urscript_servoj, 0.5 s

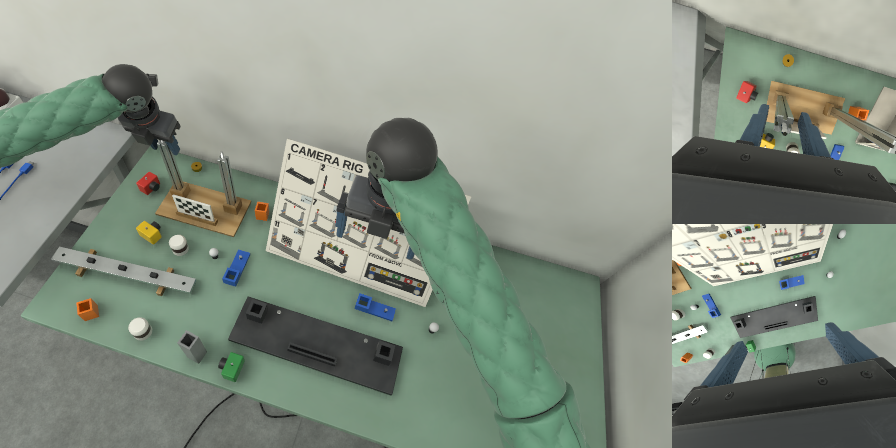R joints 72 48 -53 104 -98 115 -130, 775 -297 369, 0 0 -100, 0 -100 0, 110. L joints 72 37 -69 81 65 -88 42, 964 243 191, 21 1 -98, 4 -100 0, 42. Torso joints 730. Base. Camera 384 -303 978, 54 11 -83, 30 -95 8
servoj([1.2511, 0.8356, -0.9294, 1.8124, -1.7047, 2.0004, -2.2656]) # right
rq_move(0) # right
servoj([1.2571, 0.6387, -1.2062, 1.4084, 1.1424, -1.5327, 0.7355]) # left
rq_move(158) # left
set_torso([0.730])
set_base([0.000, 0.000, 0.0000])

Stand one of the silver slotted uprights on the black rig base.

servoj([1.2461, 0.6362, -1.2081, 1.4028, 1.1346, -1.5222, 0.7333]) # left
rq_move(234) # left
set_base([0.000, 0.000, 0.0001])
